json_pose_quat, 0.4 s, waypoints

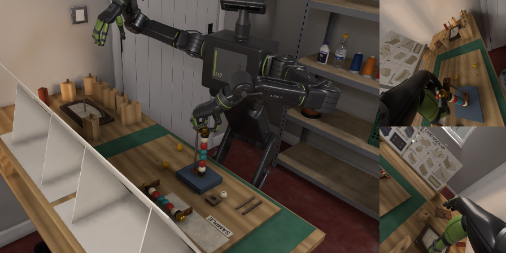R 417 -364 402, 0 0 -100, 100 0 0, 96, tips 15 -12 123, 21 106 124, 4 106 125, -13 107 122, -28 104 102. L 504 164 220, 1 0 -100, -31 95 0, 9, tips 17 -30 107, 18 -62 108, 6 -45 63, -10 -43 56, -22 -42 51. Base. Camera 1345 712 817, -70 -51 -50, -61 79 5
{"right": {"position": [0.417, -0.364, 0.402], "rotation": [0.001, -0.707, -0.707, 0.001], "gripper": 0.096, "thumb": [0.015, -0.012, 0.123], "index": [0.021, 0.106, 0.124], "middle": [0.004, 0.106, 0.125], "ring": [-0.013, 0.107, 0.122], "little": [-0.028, 0.104, 0.102]}, "left": {"position": [0.504, 0.164, 0.220], "rotation": [0.004, -0.156, 0.988, 0.000], "gripper": 0.009, "thumb": [0.017, -0.030, 0.107], "index": [0.018, -0.062, 0.108], "middle": [0.006, -0.045, 0.063], "ring": [-0.010, -0.043, 0.056], "little": [-0.022, -0.042, 0.051]}, "base": [0.000, 0.000, 0.000]}

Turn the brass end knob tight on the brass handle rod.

{"right": {"position": [0.418, -0.365, 0.402]}, "left": {"position": [0.503, 0.162, 0.220], "rotation": [0.002, 0.125, 0.992, 0.001], "gripper": 0.000, "thumb": [0.018, -0.038, 0.103], "index": [0.020, -0.052, 0.103], "middle": [0.006, -0.044, 0.063], "little": [-0.022, -0.042, 0.050]}}
